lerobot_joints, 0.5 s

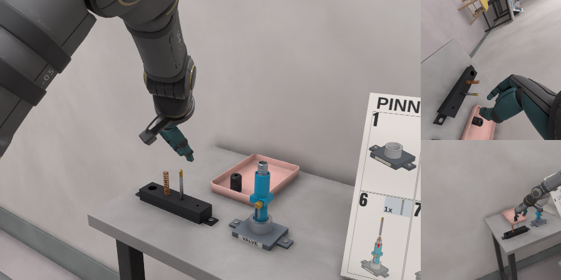R joints 27 38 45 105 -25 11 -52, 557 134 936, 38 -21 -90, 36 93 -6, 11, tips 12 23 104, 12 56 105, 5 36 62. Torso joints 577. Base. Camera -23 -360 1284, 74 55 -39, 59 -80 -1
{"j1.pos": 27.1, "j2.pos": 38.4, "j3.pos": 45.3, "j4.pos": 104.8, "j5.pos": -25.0, "j6.pos": 10.7, "j7.pos": -52.4, "grip.pos": 14, "thumb_x.pos": 12.4, "thumb_y.pos": 22.8, "thumb_z.pos": 104.0, "index_x.pos": 12.5, "index_y.pos": 56.1, "index_z.pos": 105.0, "middle_x.pos": 5.3, "middle_y.pos": 36.4, "middle_z.pos": 62.1, "t1.pos": 577.4, "forward.pos": 0.0, "left.pos": 0.0, "turn_left.pos": 0.0}

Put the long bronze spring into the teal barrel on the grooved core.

{"j1.pos": 18.2, "j2.pos": 48.0, "j3.pos": 42.2, "j4.pos": 90.3, "j5.pos": -15.6, "j6.pos": 20.8, "j7.pos": -39.5, "grip.pos": 13, "thumb_x.pos": 12.2, "thumb_y.pos": 22.7, "thumb_z.pos": 104.0, "index_x.pos": 12.2, "index_y.pos": 56.3, "index_z.pos": 104.9, "middle_x.pos": 5.2, "middle_y.pos": 36.4, "middle_z.pos": 62.2, "t1.pos": 577.4, "forward.pos": -0.1, "left.pos": 0.0, "turn_left.pos": 0.0}
